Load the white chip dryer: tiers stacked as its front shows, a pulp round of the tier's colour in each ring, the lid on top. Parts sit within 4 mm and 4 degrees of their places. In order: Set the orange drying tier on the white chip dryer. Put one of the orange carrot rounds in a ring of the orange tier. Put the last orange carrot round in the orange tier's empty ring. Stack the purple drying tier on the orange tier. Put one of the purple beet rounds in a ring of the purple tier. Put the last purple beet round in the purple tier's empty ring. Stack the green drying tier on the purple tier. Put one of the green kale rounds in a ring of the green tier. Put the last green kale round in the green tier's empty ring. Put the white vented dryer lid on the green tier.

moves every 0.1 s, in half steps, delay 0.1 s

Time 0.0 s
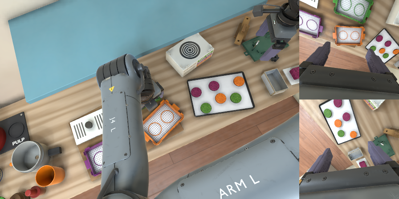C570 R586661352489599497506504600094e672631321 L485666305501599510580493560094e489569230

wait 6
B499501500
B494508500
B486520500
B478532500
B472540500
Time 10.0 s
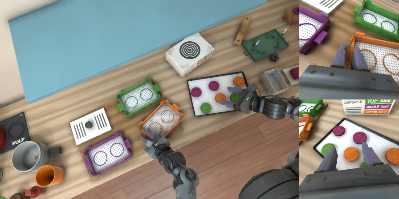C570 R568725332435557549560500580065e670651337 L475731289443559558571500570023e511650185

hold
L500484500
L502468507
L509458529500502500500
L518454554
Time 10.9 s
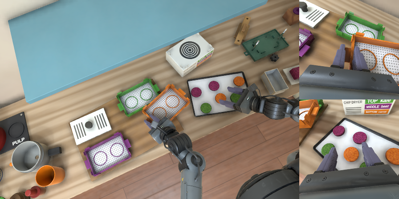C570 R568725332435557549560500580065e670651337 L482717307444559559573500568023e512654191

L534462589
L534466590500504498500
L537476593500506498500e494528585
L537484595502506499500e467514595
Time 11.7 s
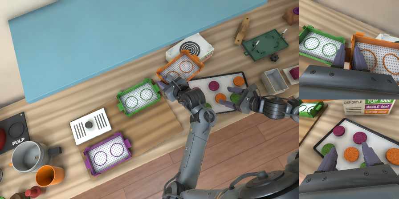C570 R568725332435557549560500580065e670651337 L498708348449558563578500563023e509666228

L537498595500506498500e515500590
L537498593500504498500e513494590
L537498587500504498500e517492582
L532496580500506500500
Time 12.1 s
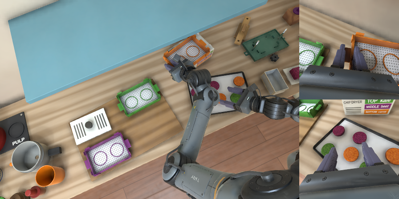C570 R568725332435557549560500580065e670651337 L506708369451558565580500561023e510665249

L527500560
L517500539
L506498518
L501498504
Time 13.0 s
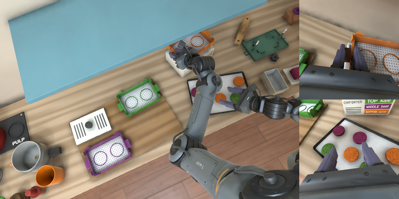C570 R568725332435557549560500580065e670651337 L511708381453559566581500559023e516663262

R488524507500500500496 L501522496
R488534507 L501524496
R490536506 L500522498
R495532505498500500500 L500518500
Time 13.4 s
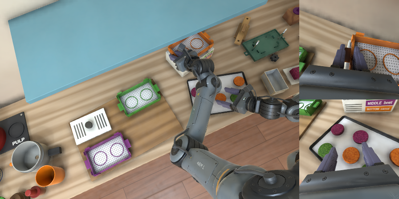C570 R566731334435557550560500580064e668653336 L511712381452559566581500559023e517664262

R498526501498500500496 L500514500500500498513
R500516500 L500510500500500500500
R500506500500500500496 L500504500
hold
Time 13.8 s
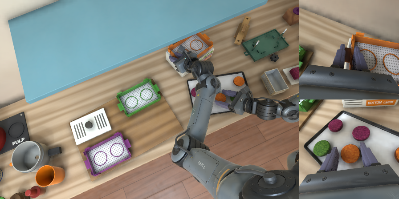C570 R565736334435558549560500580053e666654334 L512715381452559566581500559023e518664262

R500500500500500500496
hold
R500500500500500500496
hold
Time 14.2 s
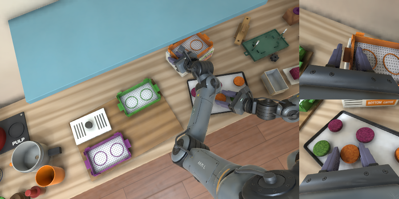C570 R565736334435558549560500580051e666654334 L512715381453559566581500559036e518664262

hold
hold
R500482502 L501486496
R494464507 L504468493
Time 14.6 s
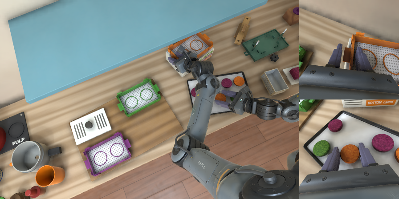C570 R566735334435558549560500580051e666654334 L512715381453559566581500559036e518664262

R479452526500502500500e497478528 L503454488
R462446546500504500500 L496448481
R447444565500506500500 L473458460500502500500e465500457
R441448572500506500500 L453474439e455500430
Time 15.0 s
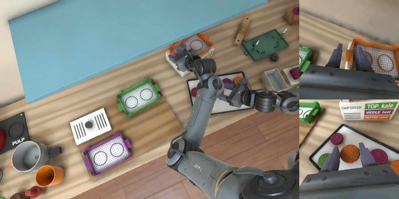C570 R560724342436558550562500579051e666650339 L511705377453559566581499558036e514664259

R439450572500506500500 L440486426500502500500e448496416
R439448574500506500500 L434490422500504500500e448488407
R440448576500506500500 L431496420e450482401
R440450576500506500500 L431502420500502500500e453476404
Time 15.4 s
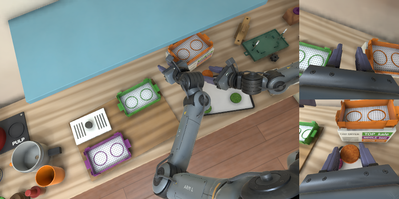C570 R546713359438557554566500575051e661645345 L498701360455559567583500557036e503662241

R438460576500506500500 L433506420500504500500e457468407
R436468579498506500500 L435510420
R436484579498506500500 L436514425500502500500
R443494575500506500500 L442516433500504500500
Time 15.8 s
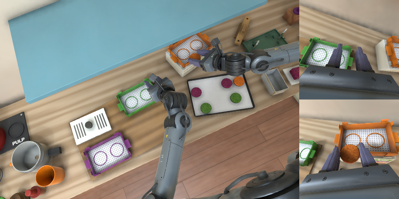C570 R532705376441558556569501572051e652642347 L483703342456559568584500555036e493656221

R456498555 L457514448
R471500534500502500500 L473510467
R489500518 L489508485
R499500506
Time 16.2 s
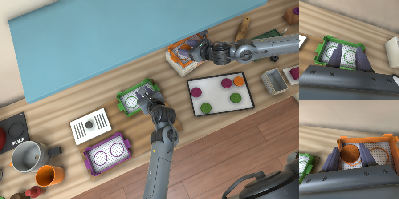C570 R524705387442558558571501570051e640641346 L474706332457559569585500553036e487647210

L500500500
hold
R500502500
R500510502
R499520504
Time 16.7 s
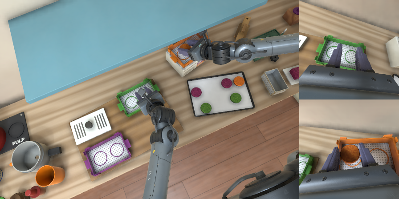C570 R524705387442558558571501570051e640641346 L474706332457559568584500553036e487647210

R497530503502500500500
R497534505
R497532503
R500530502
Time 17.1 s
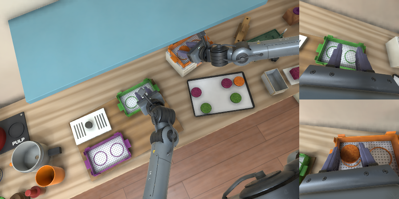C570 R523711388442557558571500570051e637643344 L474706332457559568584500554036e487647210

R500524500
R500520500500500500510
R500512500500500500506
hold
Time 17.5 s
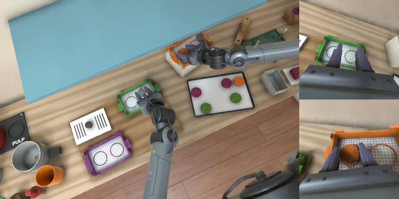C570 R523716388442557558571500570051e634644342 L474706332457559568584500554036e487647210

hold
R500500500
hold
hold
hold
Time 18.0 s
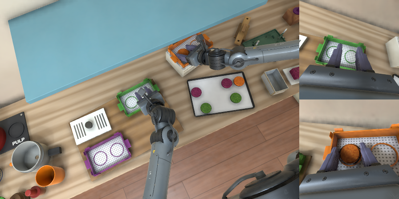C570 R523717388442557558571500570057e634644342 L474706332457559568584500554036e487647210

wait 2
R505486497 L492492490
R510472494 L483486477500502500500
R514460491 L463490456
R522454485500498500500 L446498435500502500500
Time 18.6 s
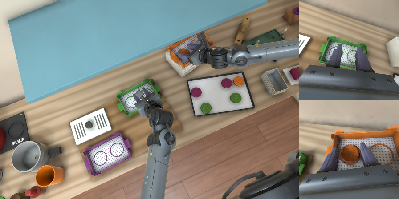C570 R525713387442557558571500570057e637644343 L471704329458559569585499553036e485644207

R541464477500494500500 L436502423500504500500
R560478471500492500508 L433506418
R576494465500488500500 L433508418500502500500
R586510461500486500500 L433510420500504500500
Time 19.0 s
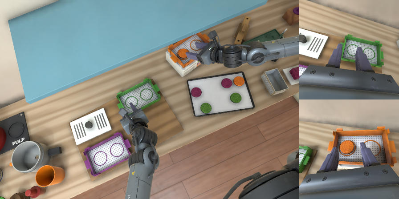C570 R535706382440557556568500574057e650641348 L457705312459559570586499551036e476627198

R588520460500488500500 L433512420
R587524457500486500500 L433516420500502500500
R587526457500486500500 L431518420500502502500
R588526461500486500500 L433520420500504502500
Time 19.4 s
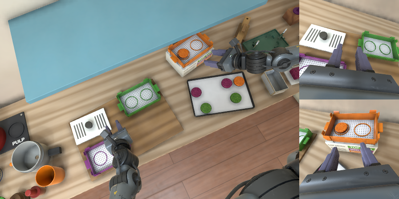C570 R555710372434557549560500580063e669639349 L442708294461559571587499549036e470610196

R588528461500486500500 L435522420
R586530459500486500500 L435524420500502500500
R586534459500486500500 L433526418500502500500
R584536461500486500500 L435528420500502500500
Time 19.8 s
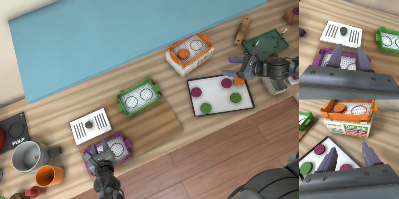C570 R574716363430558542551500586065e686636345 L427713276463559572589500546036e468604196

R577536463500488500500 L438528425500502500500
R570536467500490500500 L444528433500502500500
R551526477500492500500 L457522448
R532518485500494500500 L473514467500502502500
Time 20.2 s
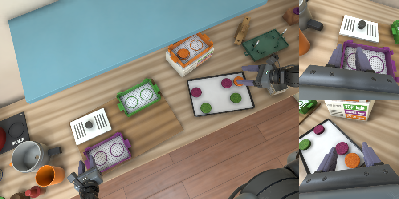C570 R590724355426558535543500590065e697633340 L414719260464559573589499545036e471610193

R515508496 L487506485
hold
L498500500
hold
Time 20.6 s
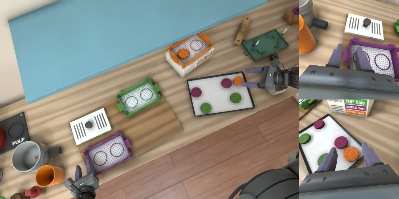C570 R593725354426557534541500591065e699633339 L411720257464559573590500544036e473613192

R498502500
R493512502
R486522505498500500496
R485530504
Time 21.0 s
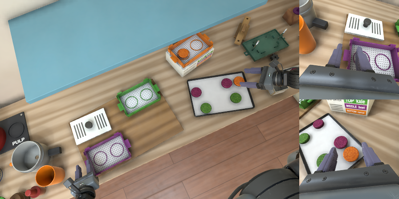C570 R593727355426558534541500591065e698634339 L411720257464559573590500544036e473613192

R486536505
R493532502500500500496
R498524501500500500496
R500514500500500500496
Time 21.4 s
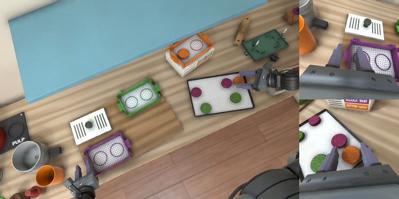C570 R590734355426558533541500591057e693638339 L411720257464559573590500544036e473613192

R500506500500500500496
R500502502500500500496
R500500500500500500496
R500500500
